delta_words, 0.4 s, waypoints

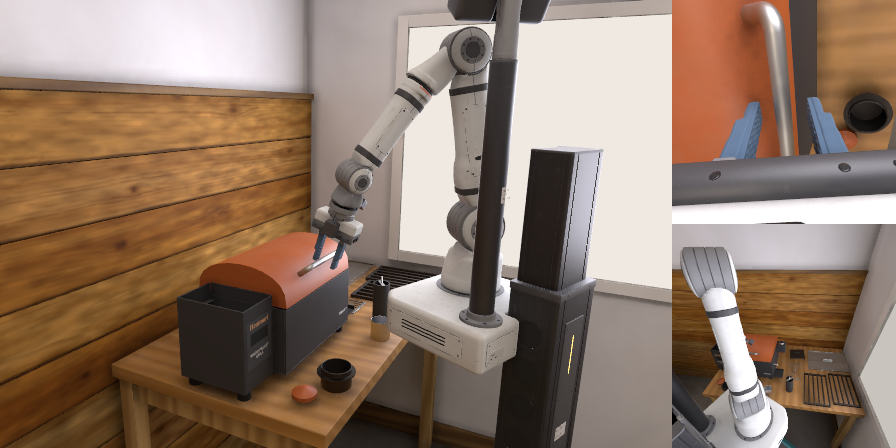R -19 372 1173, -29 95 14, 85 32 -42, 40. Base. Camera 631, 0 23 97, 100 -2 0

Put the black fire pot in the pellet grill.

R right 0 close 31 B500500500
